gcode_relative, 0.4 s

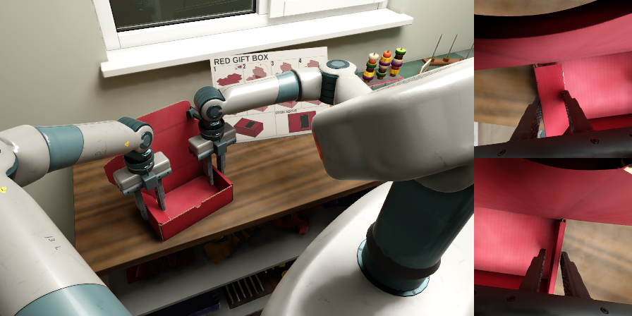R 588 -200 46, 0 0 -100, -10 -100 0, 30. L 612 4 44, 0 0 -100, -10 -100 0, 40. Base. Camera 35 236 751, 54 -51 -67, -69 -72 0

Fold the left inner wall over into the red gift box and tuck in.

T1 G91 G1 X-0.2 Y0.0 Z39.2 A0.0 B0.0 C0.0 S30.4
T2 G91 G1 X1.5 Y15.1 Z-6.1 A5.4 B-0.4 C-0.1 S23.0
